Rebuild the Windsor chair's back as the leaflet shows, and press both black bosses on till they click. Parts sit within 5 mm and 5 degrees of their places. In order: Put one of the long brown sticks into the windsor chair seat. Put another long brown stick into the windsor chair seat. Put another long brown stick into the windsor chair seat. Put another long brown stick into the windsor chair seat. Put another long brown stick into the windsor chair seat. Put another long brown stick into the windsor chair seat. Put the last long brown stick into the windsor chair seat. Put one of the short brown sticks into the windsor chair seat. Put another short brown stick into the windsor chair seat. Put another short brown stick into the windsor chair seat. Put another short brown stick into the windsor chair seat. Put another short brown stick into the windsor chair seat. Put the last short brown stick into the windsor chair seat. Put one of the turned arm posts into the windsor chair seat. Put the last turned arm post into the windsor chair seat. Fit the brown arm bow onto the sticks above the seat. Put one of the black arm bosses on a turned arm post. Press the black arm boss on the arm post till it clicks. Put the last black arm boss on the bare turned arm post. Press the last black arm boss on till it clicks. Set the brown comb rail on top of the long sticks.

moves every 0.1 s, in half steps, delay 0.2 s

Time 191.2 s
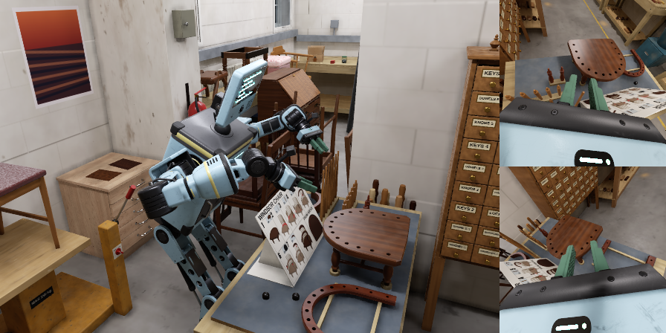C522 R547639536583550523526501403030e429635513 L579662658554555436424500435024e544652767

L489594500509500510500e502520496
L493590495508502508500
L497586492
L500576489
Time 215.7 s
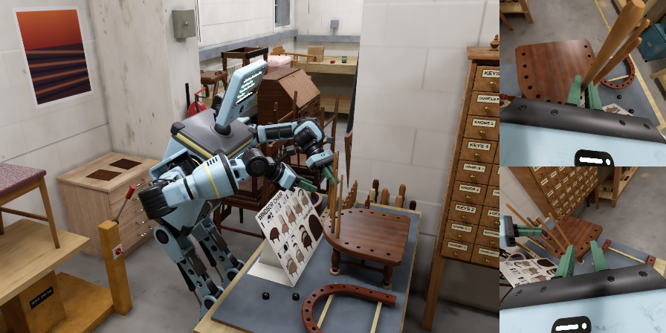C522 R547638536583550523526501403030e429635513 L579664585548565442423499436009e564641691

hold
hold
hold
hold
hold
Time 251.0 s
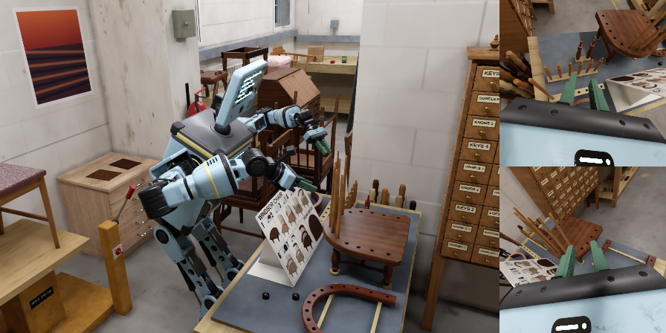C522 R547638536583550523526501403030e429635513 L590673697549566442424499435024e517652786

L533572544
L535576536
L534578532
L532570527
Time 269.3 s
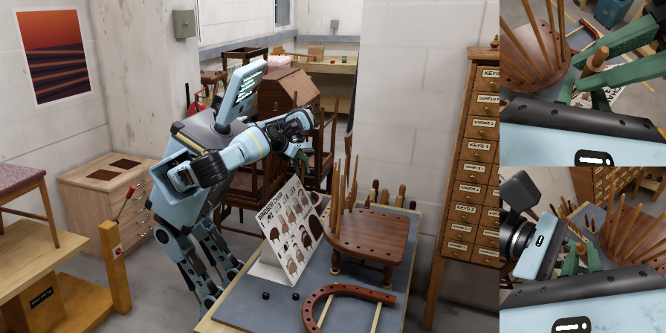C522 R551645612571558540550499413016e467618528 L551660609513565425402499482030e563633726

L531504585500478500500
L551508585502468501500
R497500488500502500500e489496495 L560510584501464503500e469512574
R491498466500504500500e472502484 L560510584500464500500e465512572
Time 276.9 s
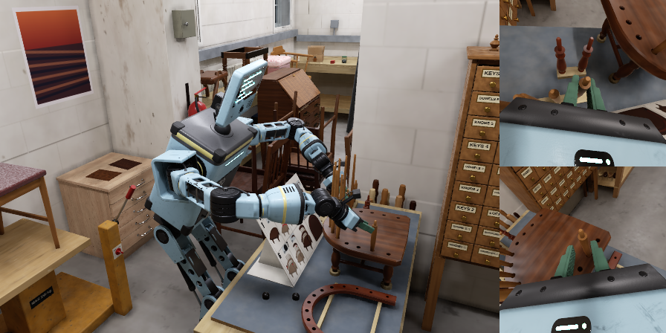C522 R594679544579558522527499404030e474646524 L610709653554565446430499429016e555657753

R417440521502486501500 L497398486501508498500e500454500
R415440521502486501500 L500398480501510498500e503460493
R416442523500488500500e432478480 L512412462500512500500e515466469
R418442530500488500500 L531428442500516500500e525466446
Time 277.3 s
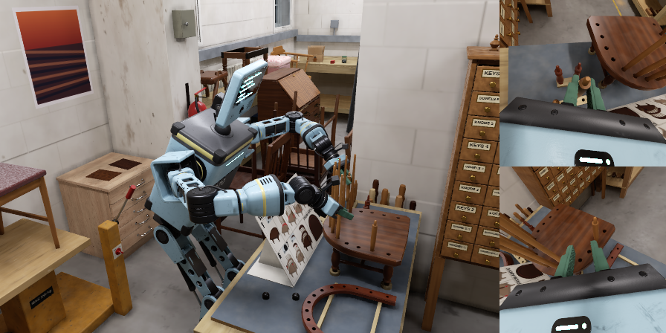C522 R576667547577558529535500406030e459642517 L610687650551565443425500433016e555647753

R420446540502488501500 L547458424500518500500
R422454545501488503500 L557488418500516500500
R424458552499490502500 L560498415500516500500
R424456561500492500500 L561496413498518499500
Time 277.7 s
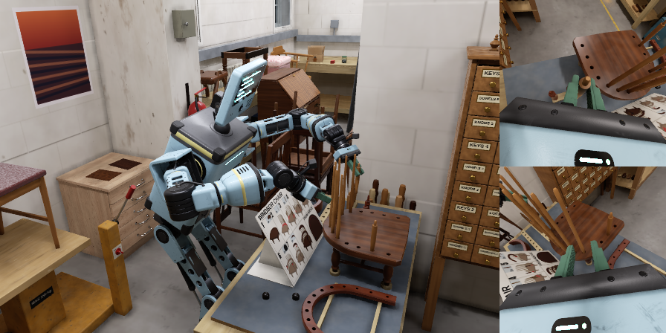C522 R558655555574558535543500409030e445637514 L619676635542565437418499443016e561643738

R431460571502492501500 L559496412498518499500
R443466578501492503500 L557500418501514498500
R461474588 L543510425501510498500
R477480590500496500500e519466510 L525520435
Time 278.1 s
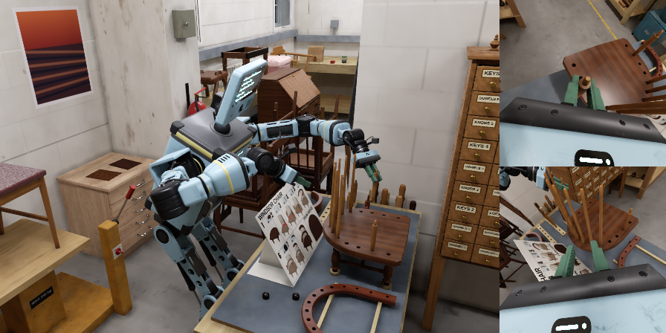C522 R543647570572558539547500412030e438635513 L632676616533565432411499455016e567646714

R493486593 L513526449499502497500
R504492593500498500500 L506522461
R513496592 L505514478
R516498589e563458531
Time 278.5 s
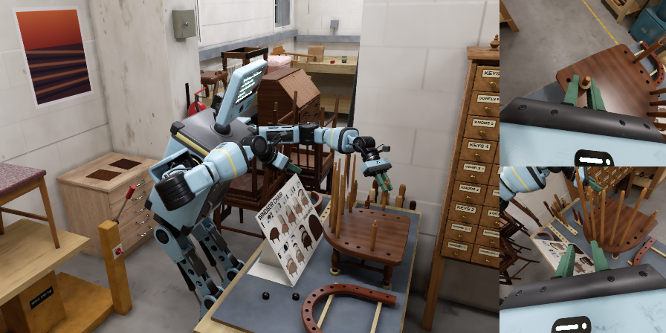C522 R540644590571558540549500413030e446627517 L635680604532564431409499458016e566649699

R515498573e552462531
R509498551
R504498526
R501500507
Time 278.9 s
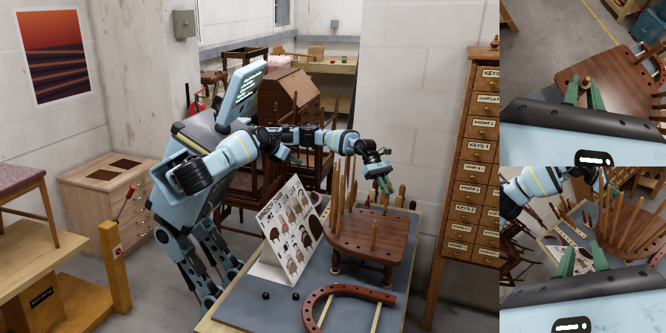C522 R543644605571558540549500413030e456620522 L636681603532564431409499458016e566650698

hold
hold
hold
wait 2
L500502500499500502500
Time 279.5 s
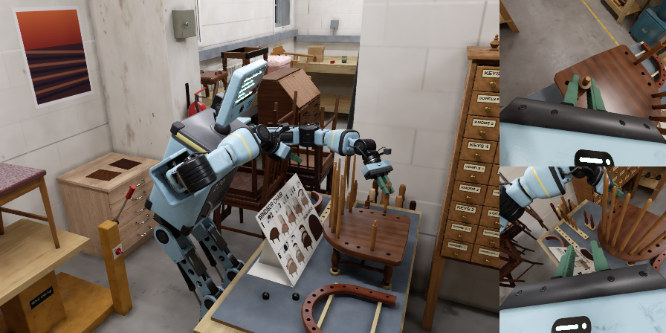C522 R543643607571558540549500413030e458619524 L636681603532564431409500458016e566650698

L497506501
L497510501499498502500
L499510502
L500510500
L500512500
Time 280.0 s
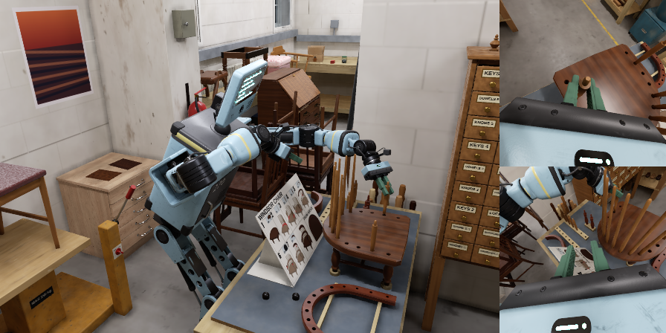C522 R543643607571558540549500413030e458619524 L635682603532564431410498457016e566651699

L500512500
L500512500
L498514499
L498512499
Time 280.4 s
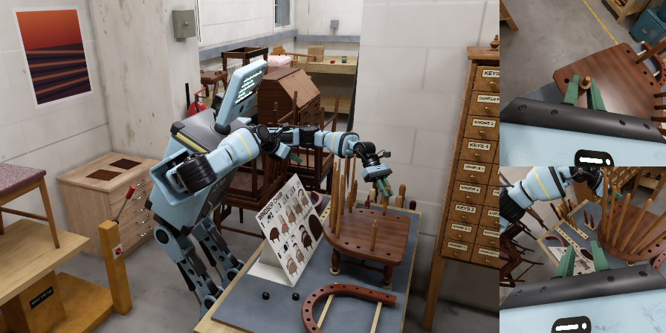C522 R543643607571558540549500413030e458619524 L635685603532564431410499457016e567652699

L498510499
L500510500
L500512500
L498512499
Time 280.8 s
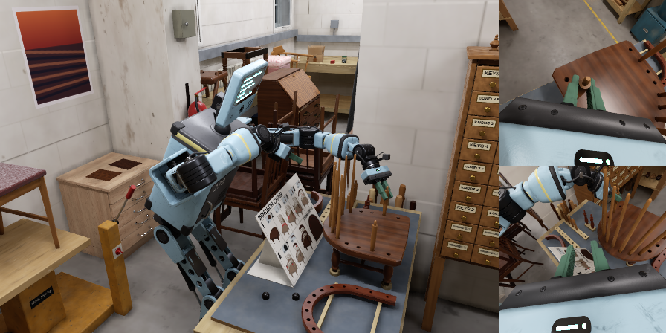C522 R543643607571558540549500413030e458619524 L635687603532564431410499457016e567653699

L498508499
hold
hold
L500504500501500503514
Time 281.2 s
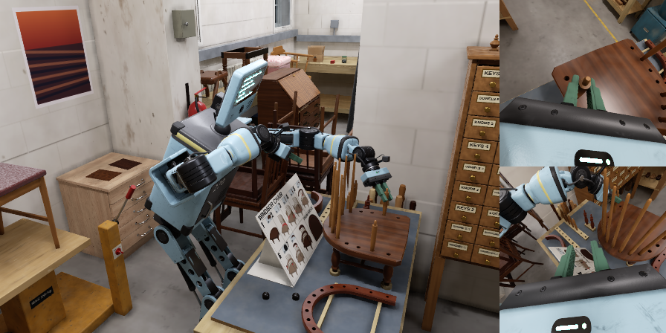C522 R543643607571558540549500413030e458619524 L635689603532564431410499457016e567654699

hold
hold
hold
L495494511
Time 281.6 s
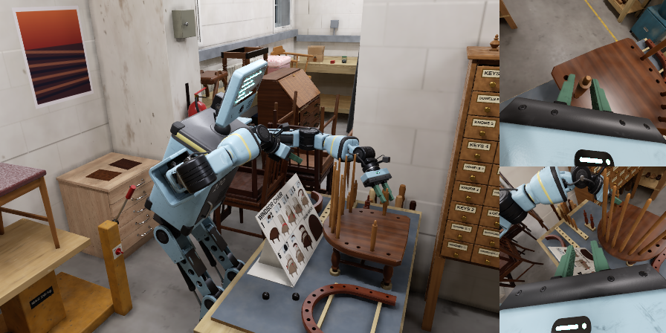C522 R543644607571558540549500413030e458619524 L635690603532565431410498457030e567654699

L486486527e504484543
L478486552e505478571
L469494569500496500500
L464510580500492500500
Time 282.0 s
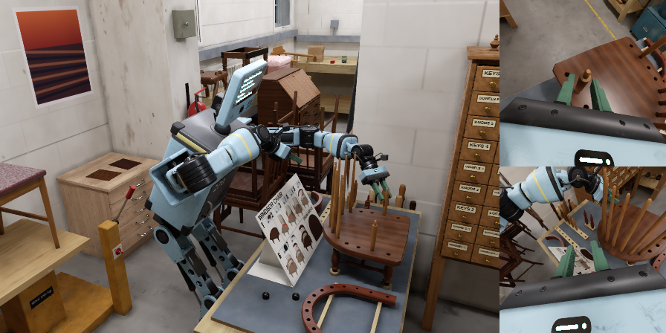C522 R543643607571558540549500413030e458619524 L632688609532565431410498456030e567651707

L462528586500490500500
L461538588502488501500
L461538588501486503500
L461538588499486502500
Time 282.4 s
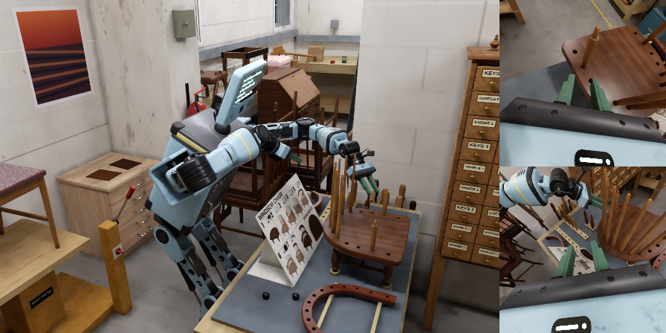C522 R543643607571558540549500413030e458619524 L624692627538565434414499449030e565650730

L460540589500486500500
L461540588502486501500
L462540586502486501500
L462540586502488501500
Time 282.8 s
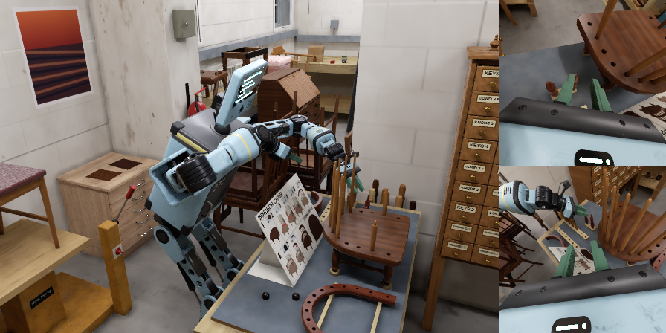C522 R543643607571558540549500413030e458619524 L616699644544565438419499441030e559652744

L461538588502488501500e450512572
L466544581500486500500e452510562
L475556570500488500500
L489568547499492502500
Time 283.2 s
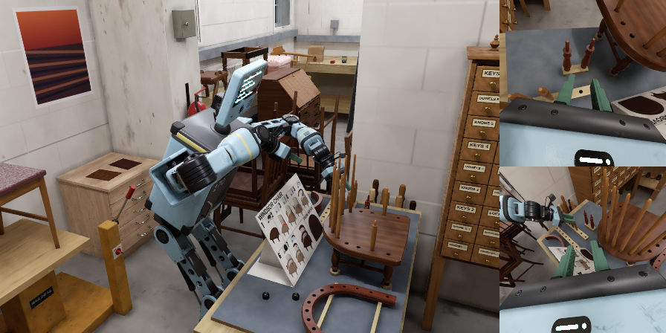C522 R543643607571558540549500413030e458619524 L606709666551566444427499432030e547656764

L508576517499496502500
L518572499
L517558492
L511538494
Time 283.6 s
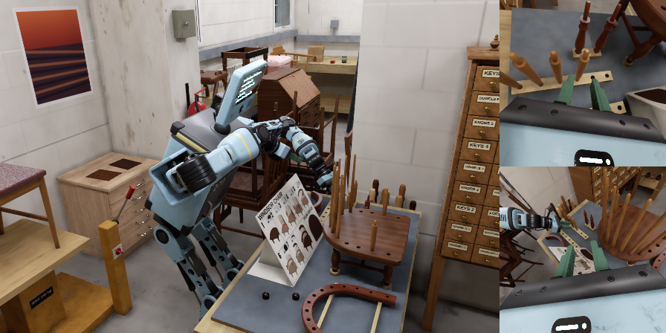C522 R543643607571558540549500413030e458619524 L606725671552566446429499429030e545662765

L505514498
L502502501
hold
hold
